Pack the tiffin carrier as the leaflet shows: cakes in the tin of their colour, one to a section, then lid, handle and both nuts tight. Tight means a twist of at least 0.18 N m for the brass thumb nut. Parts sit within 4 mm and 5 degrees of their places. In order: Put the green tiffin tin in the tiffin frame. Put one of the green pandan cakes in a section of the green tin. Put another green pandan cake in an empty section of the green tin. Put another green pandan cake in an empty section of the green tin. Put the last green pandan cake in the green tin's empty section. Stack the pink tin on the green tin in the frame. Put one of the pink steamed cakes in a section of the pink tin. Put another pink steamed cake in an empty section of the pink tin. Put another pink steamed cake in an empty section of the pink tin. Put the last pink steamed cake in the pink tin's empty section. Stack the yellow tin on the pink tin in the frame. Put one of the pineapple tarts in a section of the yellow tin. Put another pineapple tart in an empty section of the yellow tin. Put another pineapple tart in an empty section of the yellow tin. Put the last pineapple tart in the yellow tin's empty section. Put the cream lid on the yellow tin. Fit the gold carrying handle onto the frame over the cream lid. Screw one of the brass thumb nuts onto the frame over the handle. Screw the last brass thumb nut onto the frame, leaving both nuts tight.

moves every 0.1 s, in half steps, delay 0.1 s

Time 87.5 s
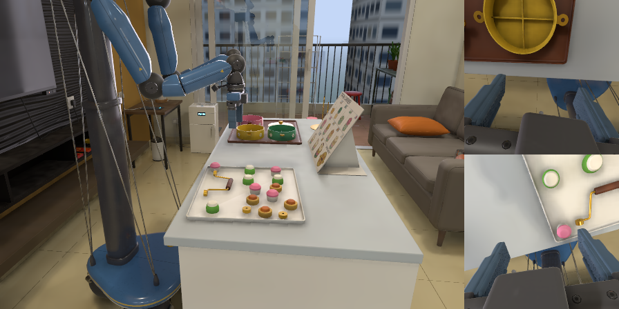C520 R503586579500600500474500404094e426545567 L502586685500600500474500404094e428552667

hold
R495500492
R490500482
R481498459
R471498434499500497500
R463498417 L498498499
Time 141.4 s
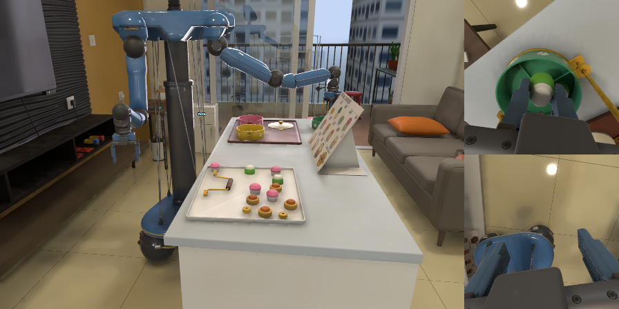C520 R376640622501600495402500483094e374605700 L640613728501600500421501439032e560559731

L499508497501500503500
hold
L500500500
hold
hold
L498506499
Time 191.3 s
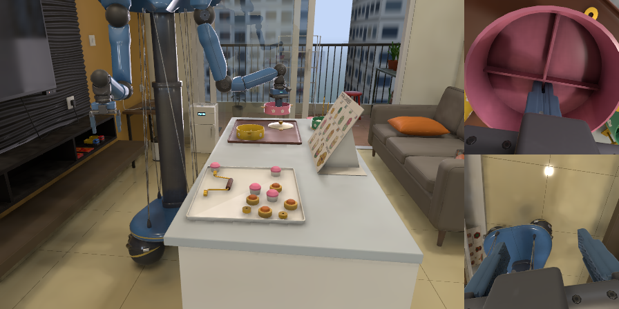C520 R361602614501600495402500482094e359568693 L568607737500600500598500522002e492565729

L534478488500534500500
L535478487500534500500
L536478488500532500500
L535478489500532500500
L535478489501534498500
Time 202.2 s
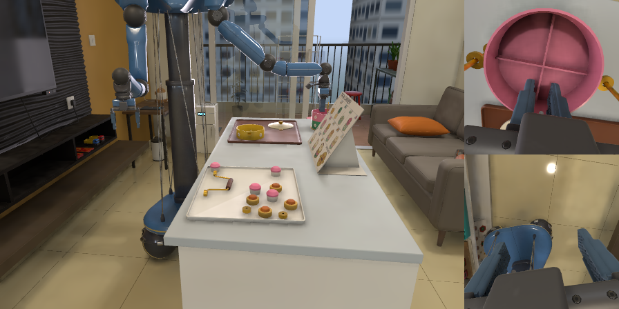C520 R378602631501600495402500483094e376568709 L628604734500600500489500401020e548541739

L457468430502488501500
L449478413500488500500
L445484408499488502500
L443484407499486502500
L445484408499486502500
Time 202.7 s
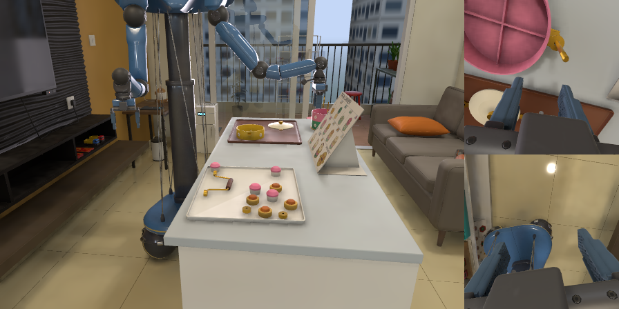C520 R378602631501600495402500483094e376568709 L614597712500600500501500400049e537550730

L447484409499488502500
L445484408500488500500
L445484408500486500500
L445482408499486502500
L446482411499488502500
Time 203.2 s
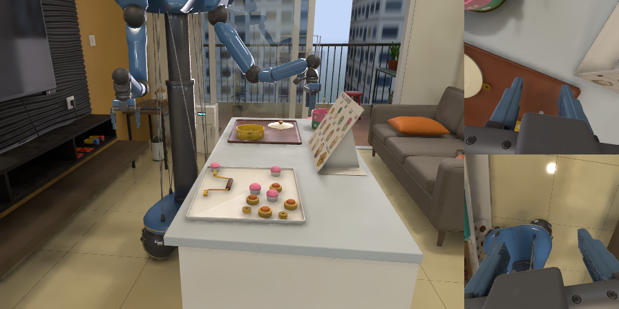C520 R378602631501600495402500483094e376568709 L598592687500600500514500401049e528553721

L446484411499488502500
L447484409499488502500
L447482409500488500500
L447482409500486500500
L445482408500486500500
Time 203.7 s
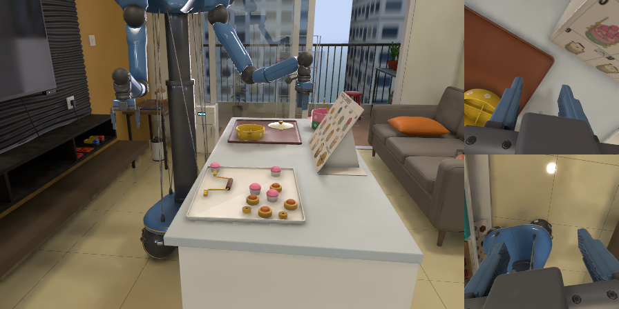C520 R378602631501600495402500483094e376568709 L583588662500600501526501403049e523552710

L445482408499488502500
L447482409499488502500
L446482411500488500500
L446482411498488499500
L447482409497486501500
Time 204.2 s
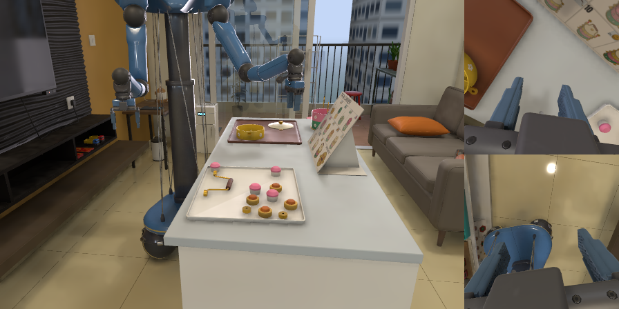C520 R378602631501600495402500483094e376568709 L567583637500600501537501407049e519547697

L447484409499486502500
L445482408500488500500
L447482409500488500500
L447482412498488499500
L450482418497488501500
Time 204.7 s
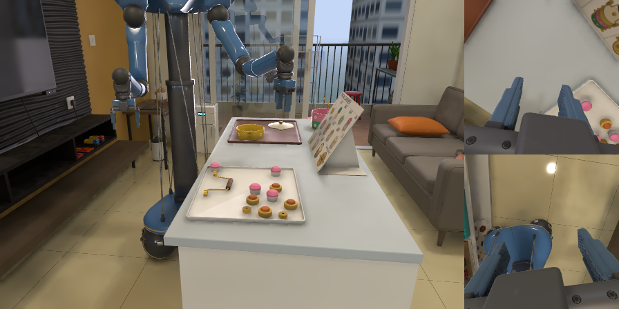C520 R378602631501600495402500483094e376568709 L552579613500600501548501412049e515536681

L455484426499490502500
L468488446500492500500
L483492468
L493496486
hold
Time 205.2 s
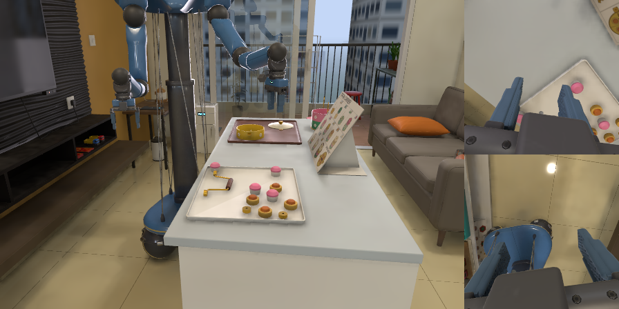C520 R378602631501600495402500483094e376568709 L544576600500600501553501415049e513526672

hold
hold
hold
B501499500
B503499500
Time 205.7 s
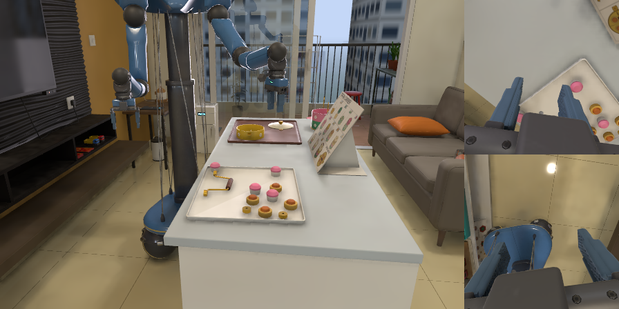C520 R378602631501600495402500483094e376568709 L544576600500600500553501415049e512527672

B506498500
L500500500500498500500 B509497500
B511496500
L499502497500500500500 B514496500
B517495500
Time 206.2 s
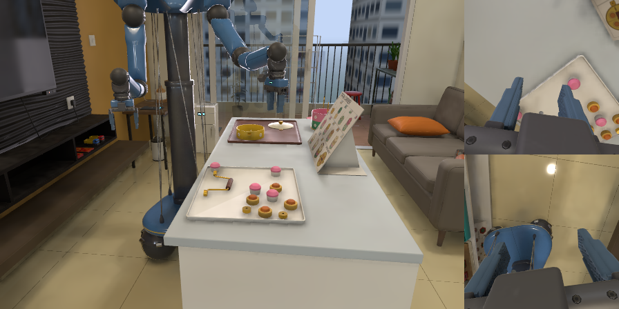C520 R377602625501600495402500483094e375568704 L543576595500600500554500416049e512527667

B520493500
B522492500
B524492500
B526492500
B528491500
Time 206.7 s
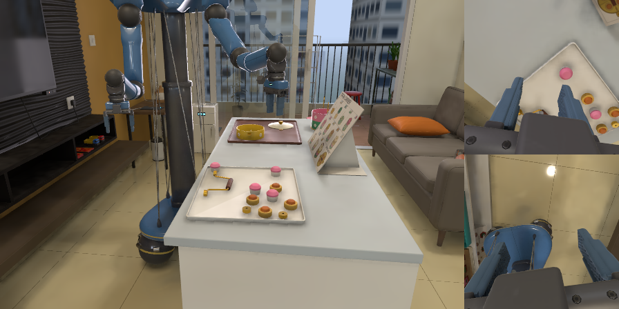C520 R375602612501600495402500483094e373568691 L541576582500600500554500416049e510527654

B530490500
B532490500
B533489500
B533489500
B534489500
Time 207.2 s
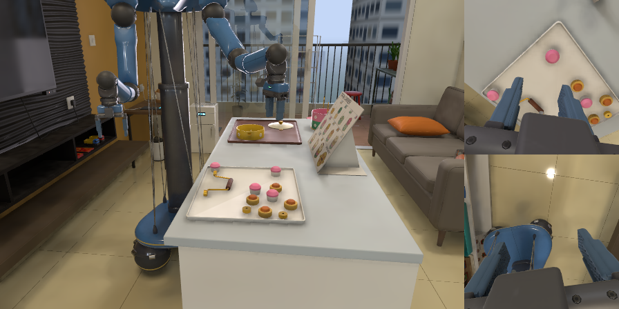C520 R373602594501600495402500483094e370568673 L539576563500600500554500416049e507527636

B535489500
B535488500
B535488500
B535489500
B534489500
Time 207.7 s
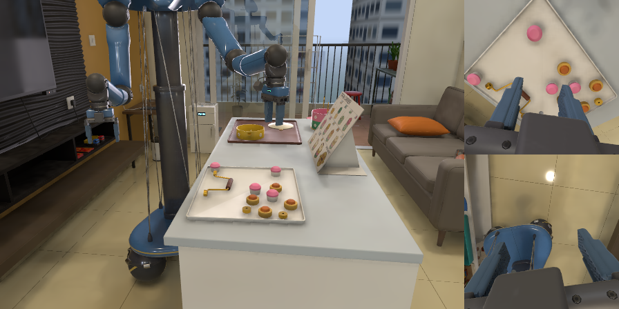C520 R370602574501600495402500483094e368568653 L536576543500600500554500416049e504527616

B533489500
B532489500
B531490500
B529491500
B528491500
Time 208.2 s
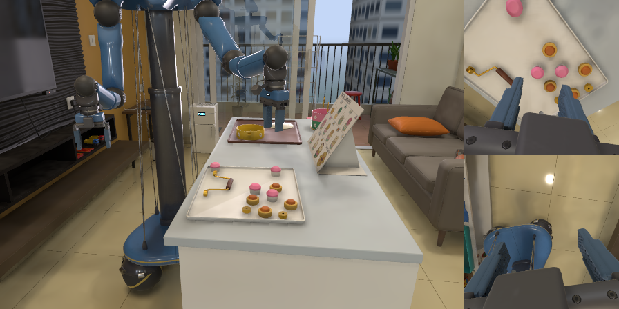C520 R367602556501600495402500483094e365568634 L533576525500600500554500416049e502527598

B526491500
B524492500
B521493500
B519494500
B516495500
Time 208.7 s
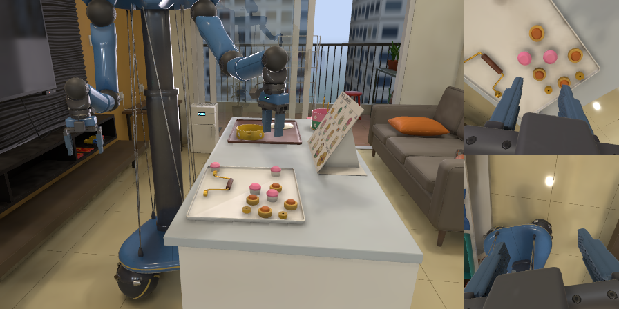C520 R365602542501600495402500483094e363568621 L531576512500600500554500416049e500527585

B514496500
B511496500
B508497500
B505498500
hold
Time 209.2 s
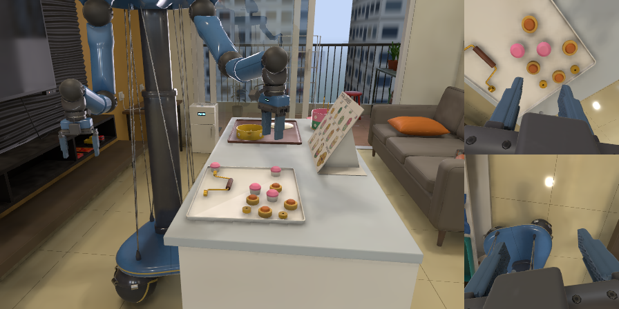C520 R364602537501600495402500483094e362568616 L530576506500600500554500416049e499527579

hold
hold
R501500503 L501502503
R500510500e500510500 L500510500e500510500
R499522497e500524500 L499522497e500522500
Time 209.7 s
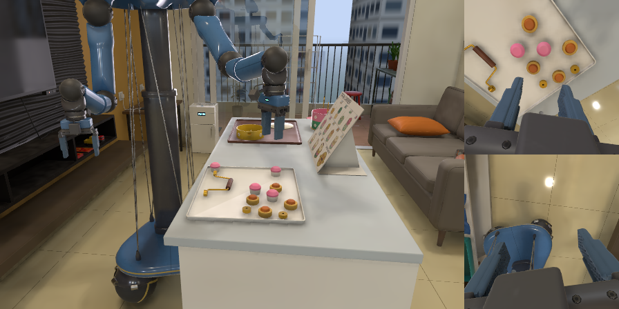C520 R364603537501600495402500483094e362569616 L530577506500600500554500416049e499528579

R498534499e501536498 L498532499e500534500
R500542500e500540500 L500542500e500540500
R502552501e501542503 L500552500e500542500
R502550501e501542503 L502550501e500542500
R499544502e499542502 L500542500e500542500
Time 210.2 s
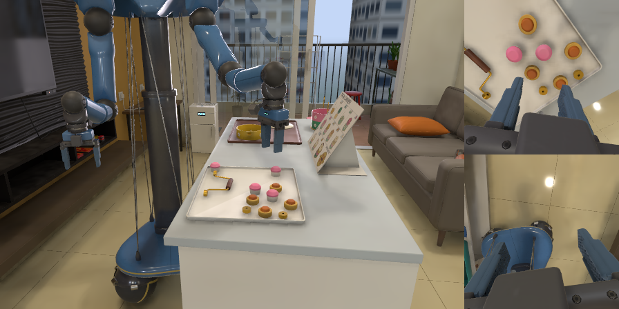C520 R364615537501600495402500483094e362580616 L530589506500600500554501416049e499538579

R499538502e500542500 L500538500e500542500
R500540500e500542500 L500540500e500542500
R500540500e500542500 L500540500e500542500
R500540500e500542500 L500540500e500542500
R500540500e500542500 L500540500e500542500
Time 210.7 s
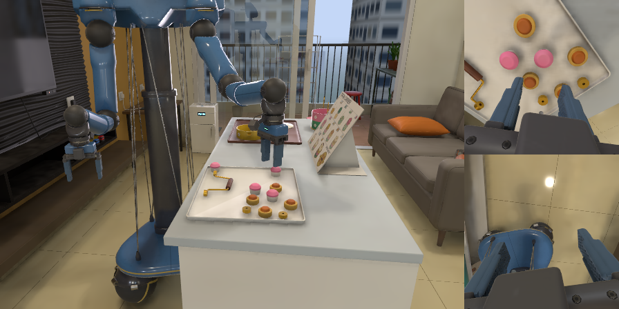C520 R364627537501600495402500483094e362591616 L530601506500600500554500416049e499550579

R500540500e500542500 L499540502e500542500
R500540500e500540500 L499540502e500542500
R500540500e500540500 L500540500e500540500
R500538500e500540500 L500538500e500540500
R500538500e500540500 L500536500e500540500
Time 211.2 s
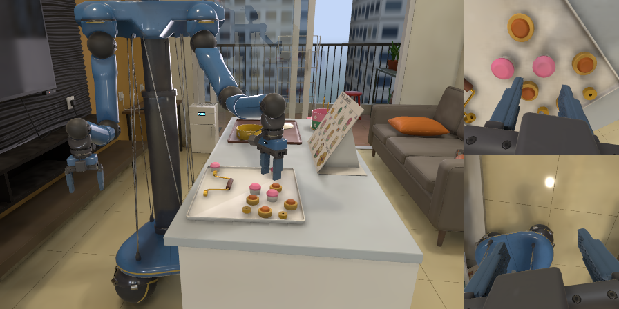C520 R364638537501600495402500483094e362602616 L530612506500600500554500416049e499561579

R499536502e500540500 L500536500e500540500
R499528502e499540497 L500528500e501538498
R500516500e500528496 L500516500e501528498
R500506500
hold
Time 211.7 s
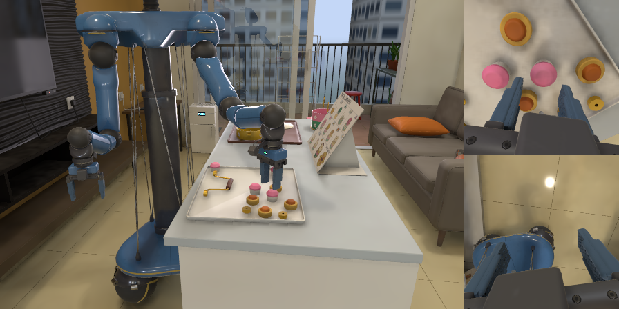C520 R364644537501600495402500483094e362611615 L530618506500600500554500416049e499569579

hold
hold
L499502502
L502504501
L505512503
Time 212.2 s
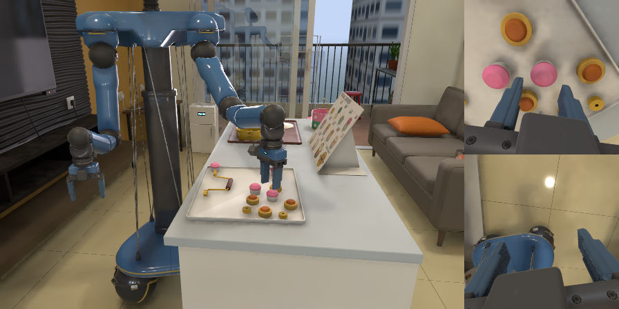C520 R364644537501600495402500483094e362610616 L530619506500600500554500416049e499569579

L508522505
L508536505
L506542502500500500497
L502536501
L500524500
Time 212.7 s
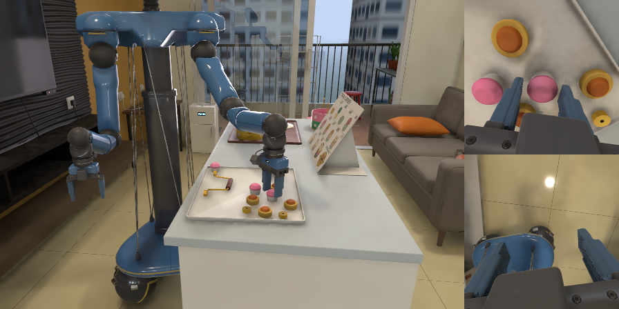C520 R364644537501600495402500483094e362610616 L532628507500600501554501416049e500570580

hold
L500502500500500500497
hold
L500500500500500500497
hold
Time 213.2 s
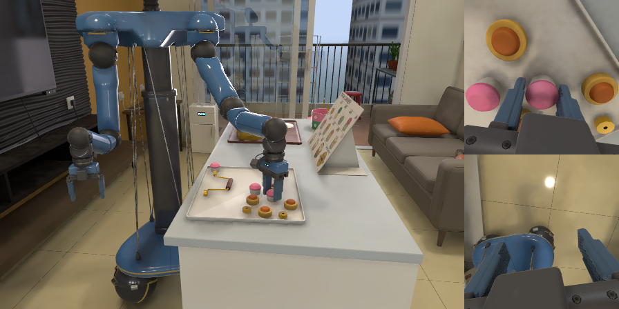C520 R364644537501600495402500483094e362610616 L532629507500600501554501416041e500570579

L500500500500500500497
hold
hold
L500500500500500500497
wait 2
L500490500500500500497
L500480500
L500466500
